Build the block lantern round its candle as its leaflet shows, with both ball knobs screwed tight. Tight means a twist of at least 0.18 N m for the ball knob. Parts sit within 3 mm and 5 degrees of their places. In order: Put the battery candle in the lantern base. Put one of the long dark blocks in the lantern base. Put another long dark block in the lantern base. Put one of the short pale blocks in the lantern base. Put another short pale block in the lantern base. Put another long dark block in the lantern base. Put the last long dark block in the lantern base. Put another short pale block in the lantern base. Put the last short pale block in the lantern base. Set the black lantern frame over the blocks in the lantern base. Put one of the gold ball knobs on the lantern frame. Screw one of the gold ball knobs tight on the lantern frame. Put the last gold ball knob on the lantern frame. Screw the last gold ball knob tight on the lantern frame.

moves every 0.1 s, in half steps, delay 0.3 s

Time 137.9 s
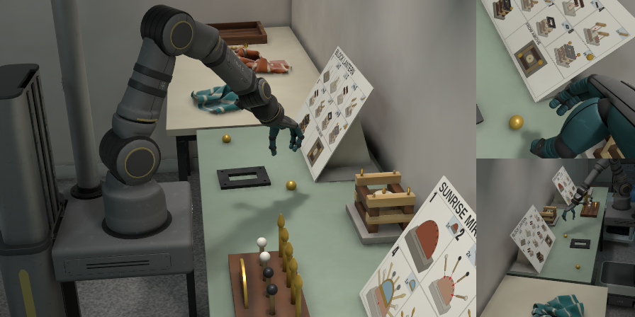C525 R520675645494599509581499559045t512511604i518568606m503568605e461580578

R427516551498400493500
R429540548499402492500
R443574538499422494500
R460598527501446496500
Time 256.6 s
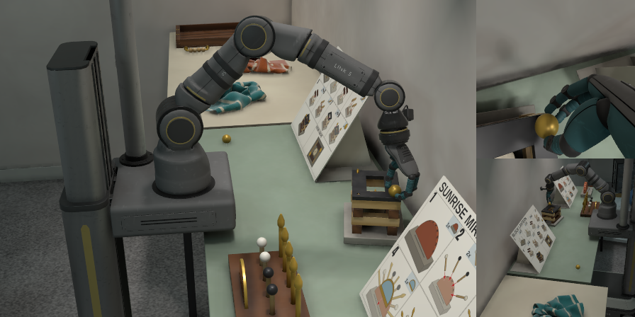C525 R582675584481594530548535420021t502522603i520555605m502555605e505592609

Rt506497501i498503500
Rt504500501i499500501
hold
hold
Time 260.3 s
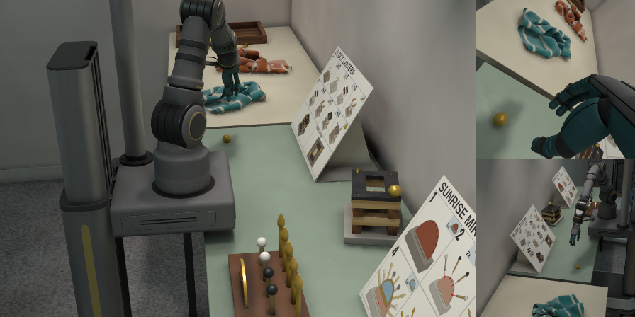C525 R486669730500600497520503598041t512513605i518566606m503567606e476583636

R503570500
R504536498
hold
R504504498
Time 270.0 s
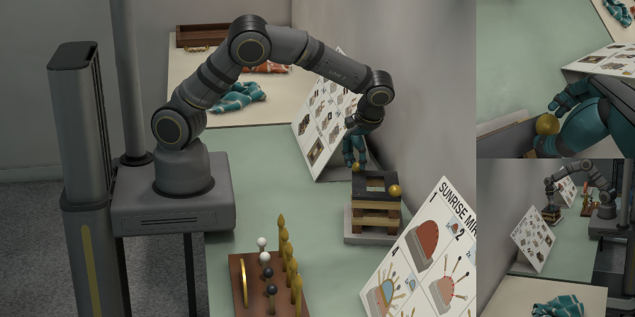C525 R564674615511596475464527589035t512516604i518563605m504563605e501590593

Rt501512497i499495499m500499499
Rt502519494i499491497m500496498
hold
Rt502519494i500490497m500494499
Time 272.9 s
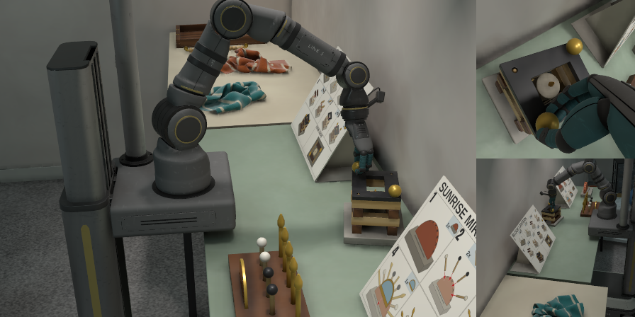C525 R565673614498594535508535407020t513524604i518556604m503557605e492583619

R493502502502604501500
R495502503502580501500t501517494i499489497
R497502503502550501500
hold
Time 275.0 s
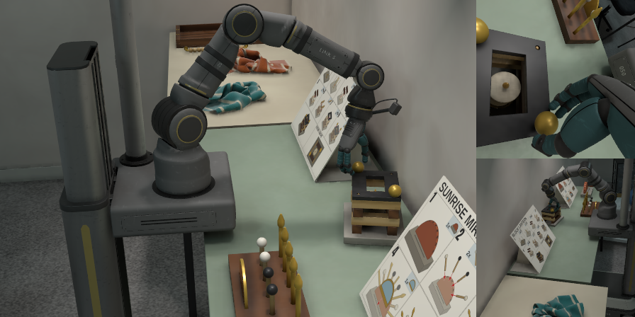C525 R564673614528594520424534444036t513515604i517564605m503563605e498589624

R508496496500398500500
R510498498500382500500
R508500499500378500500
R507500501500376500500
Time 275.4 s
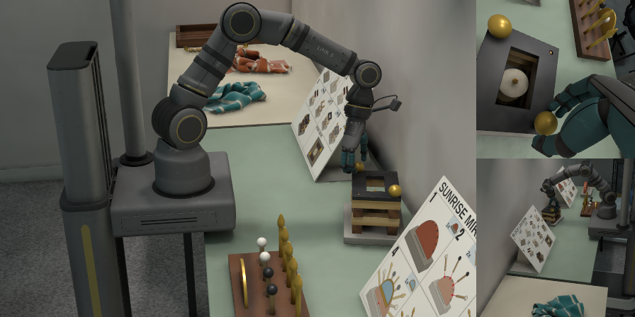C525 R565673614521594528444534425036t513515604i517563605m503564605e497588623

R506500502500376500500
R506498502500376500500
R506498502500376500500
R506498505500376500500
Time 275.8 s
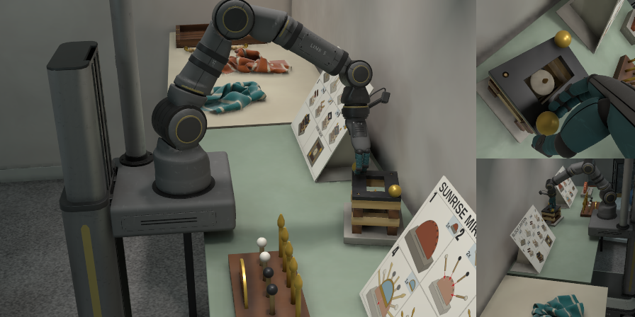C525 R565673614497594534508535407036t513515604i517563605m503564605e493584620

R505498507500376497500
R502500507501376498500
R501500506500376500500
R501500506500376500500
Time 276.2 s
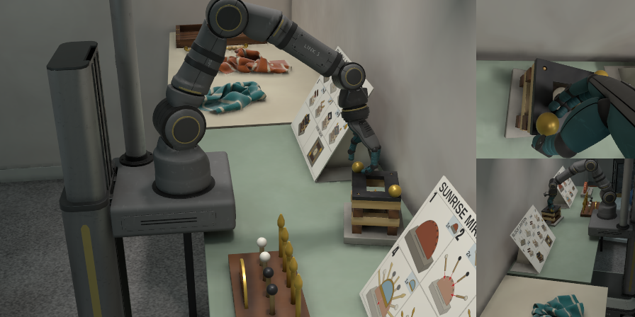C525 R565672615476594525563535431036t513515604i517563605m503564605e489581615

R499498507500376500500
R498498506500376500500
R496500505500376500500
R495500503500376500500
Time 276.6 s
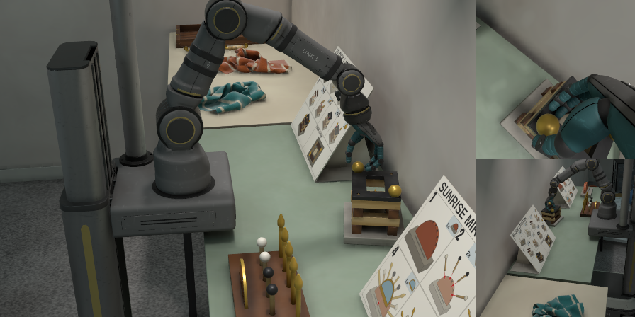C525 R565673615466594500594534500036t513515604i517563605m503564605e489581609

R493500502502374501500
R493500502502374501500
R492500501502374501500
R493500499501376498500
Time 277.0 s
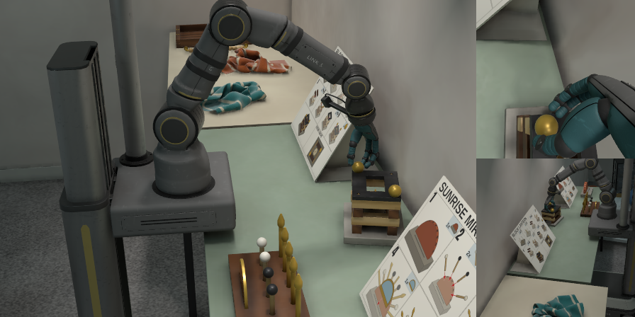C525 R565673616475594476569535563036t513515604i517563605m503564605e491582603

R491500498500376500500
R493500496500376500500
R494500495500376500500
R495502493500376500500
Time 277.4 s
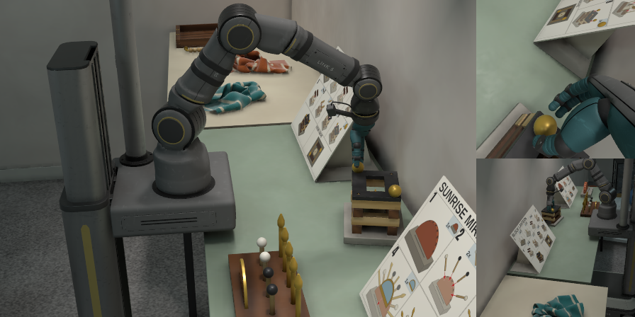C525 R564672616494594466516534592036t513515604i517563605m503564605e496585599

R495502491500376500500
R498504490499376502500
R498502490499380502500
R501502493500398500500
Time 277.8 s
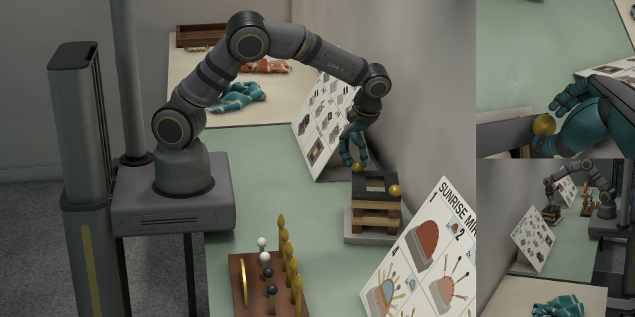C525 R564673615522594473443534574036t513515604i517563605m503564605e500588596

R499502494500420500500
R500500497500452500500
hold
hold
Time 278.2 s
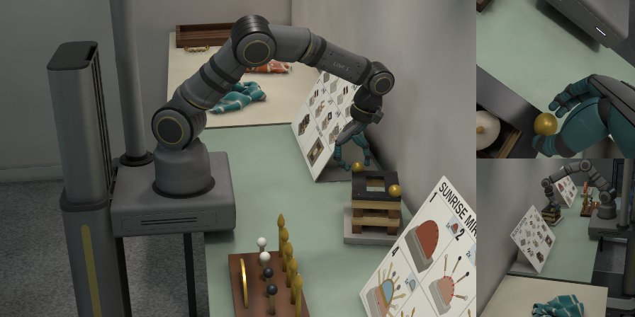C525 R564673614533594492409534522036t513515604i517563605m503564605e503591596

hold
R501502498498500499500
R500504497t500503500i500498500m500497500
Rt500508500i500493500m500492500
Rt500507500m500494500
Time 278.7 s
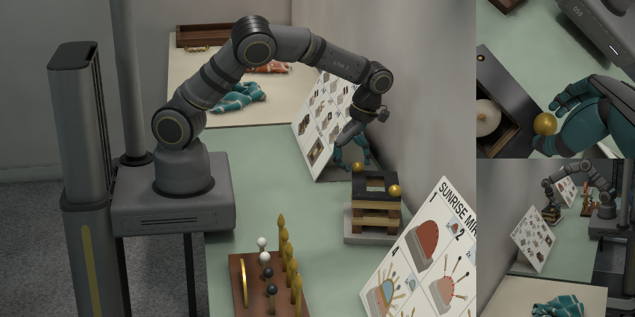C525 R564673614534594497406534507036t513515604i517563605m503564605e503591596

Rt500506499i500497500m500499499
Rt501511497i500495499m500499499
Rt501518494i500491497m500496498
R500500500500502500500t501518495i500490497
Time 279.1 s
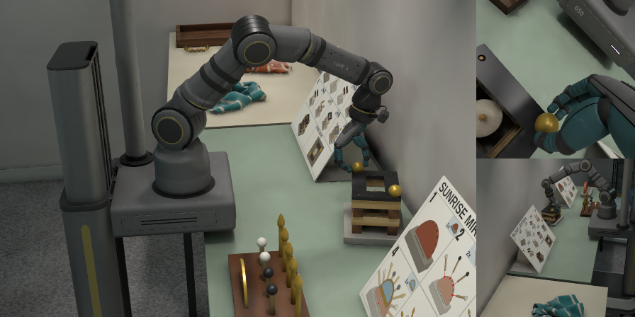C525 R564674614535594497406535507026t513519605i517558605m503558605e503591596

R499500502500520500500t502519495i500489497m500495499
R499500502501544498500
R499500504501576498500
R501500506501602498500
R502500507502618501500t503519494
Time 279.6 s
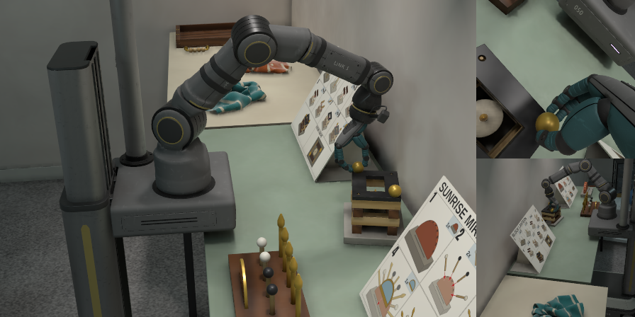C525 R564674614535594496407535508022t513522604i518557604m503556604e503591596

R502500507502624501500
R502500507503624500500
R503500505501624498500
R506500505501624498500
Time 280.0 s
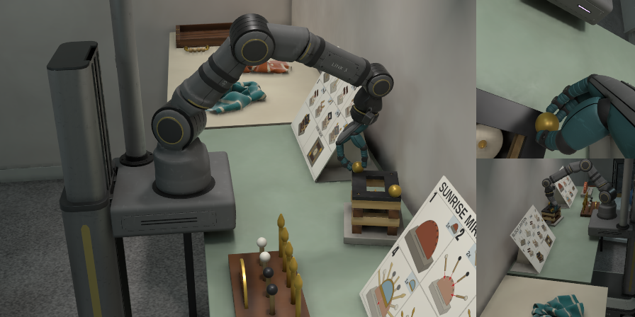C525 R564674614529594479425535556022t512522604i518556605m503556604e502590596

R506500505503624500500
R507500504503624500500
R509500502503624500500
R508500499500626500500
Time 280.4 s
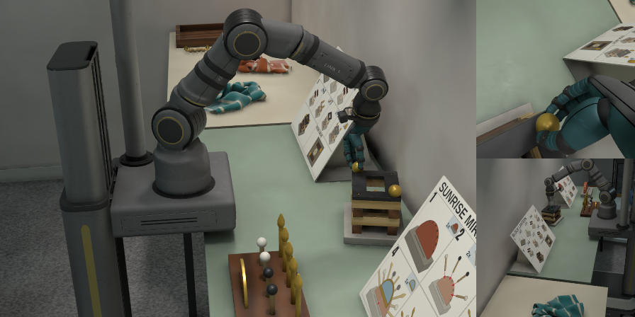C525 R564674615507594466482535592022t512522604i518556604m503556604e499587597

R508502499500626500500
R507502498501626498500t505519494
R507500495501624498500
R505500494501624498500
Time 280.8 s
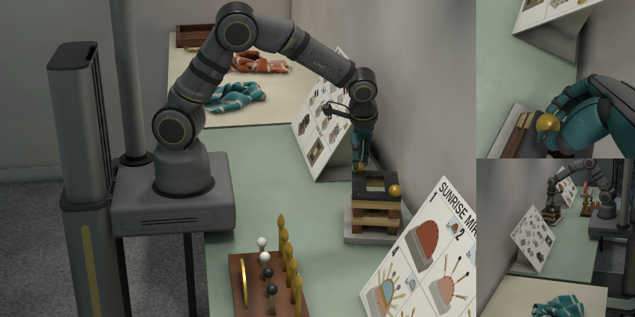C525 R565674615482594470549534580021t512522604i518555604m503556604e494584600

R505500494500624500500
R504500493500624500500
R501502493498624499500
R499502492498624499500
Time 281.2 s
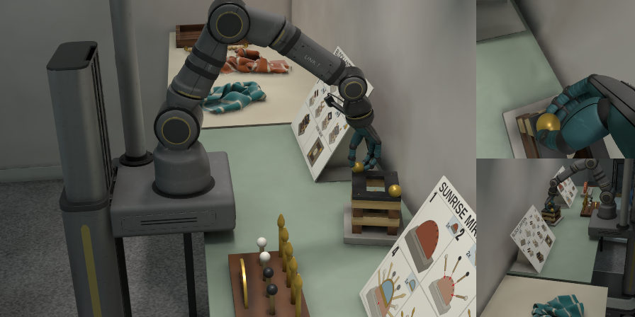C525 R565674615468594488588534534021t512522604i518556605m503557605e490581606

R498502493498626499500
R496502492500626500500t504517495m501494498
R495502493500626500500
R494502495500624500500
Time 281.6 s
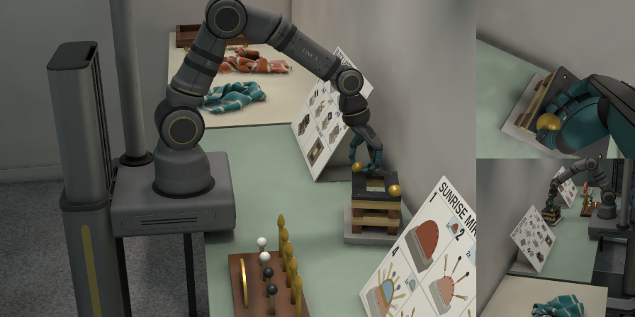C525 R565674615470594515584534458021t513523604i518556605m503557605e489581612

R493500496500624500500
R493502496500624500500
R493502499499624502500
R492502501499624502500
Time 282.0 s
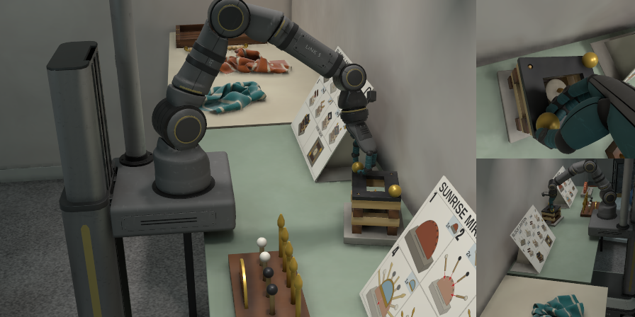C525 R565674614489594532534534412021t514523604i518556605m504557604e491583618

R493502502502622501500
R493502502502604501500
R496502502502580501500
R497502500500548500500t501517495
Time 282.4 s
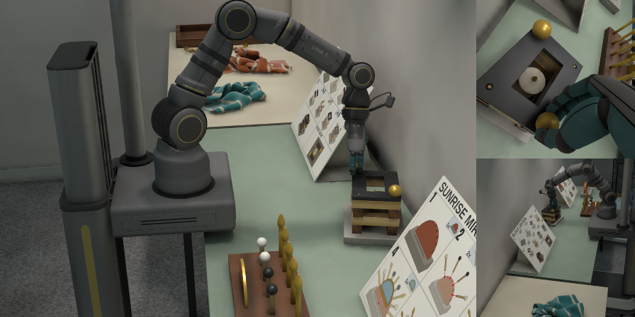C525 R565674614511594533474534410021t515523604i518556605m504557604e495586623

R499500502500524500500
hold
R500502500
hold
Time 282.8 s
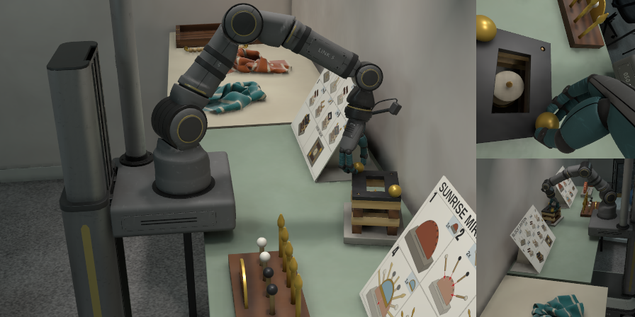C525 R564674614527594522428535440021t515523604i518556605m504556604e498589624

Rt500513497i499492498m500496499
Rt500504499i500497499m500499499
Rt500499500i500501500m500501500
Ri500502500
Rt500499500i500502500m500502500
Rt500498500i500502500m500503500
Rt500494500i500505500m500506500
Rt499494500m500504501
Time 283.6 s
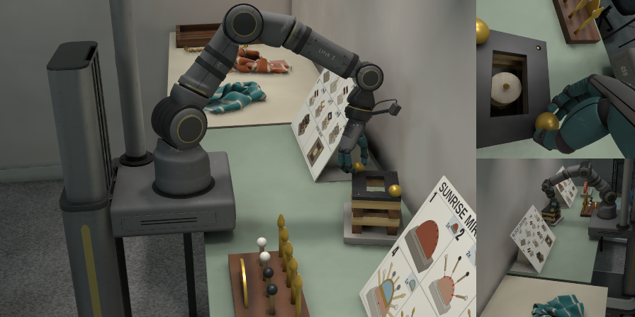C525 R564674614528594520425535444025t515521604i518558605m504558604e498589624

Rt498496500
Rm500501501
R501498498500496500500t499500500i499502501
R503496497500478500500
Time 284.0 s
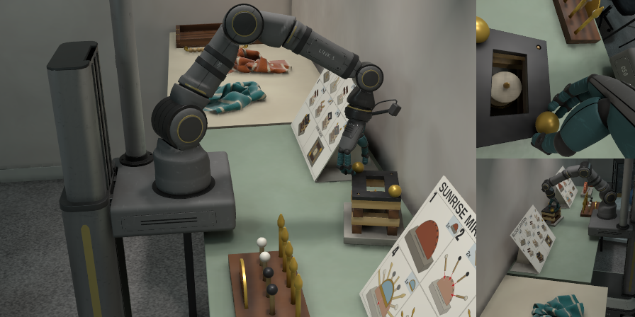C525 R564674614528594520425535444035t514515605i518562605m504563605e498589624

R503494497500456500500
R505494497500424500500
R507496498500400500500
R507498498499384502500
R507498498499378502500
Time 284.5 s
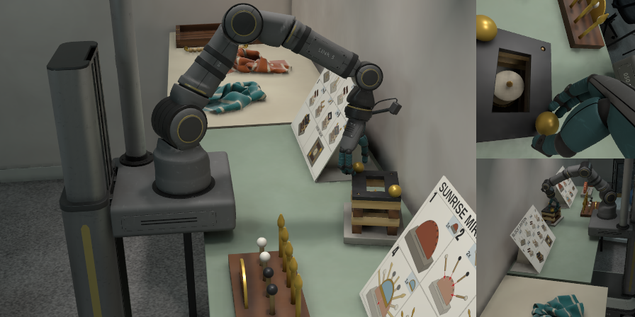C525 R565674614526594523431535436036t513515605i517564606m504563606e497588624

R508498499500376500500i500499500
R509498502498376499500
R507498504498376499500
R506500505498376499500
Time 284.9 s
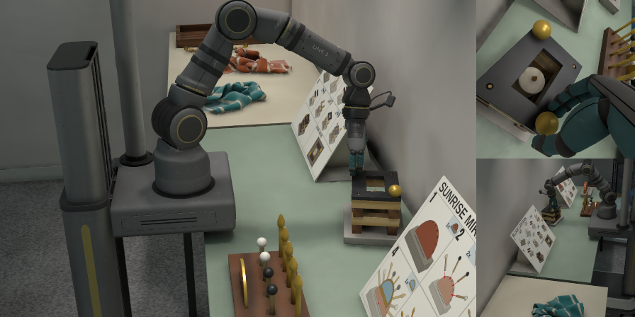C525 R565673614507594533482534408036t513515605i517564606m504563606e494585622

R506500505500376500500
R503500505500376500500
R502498507499376502500
R501498506500376500500
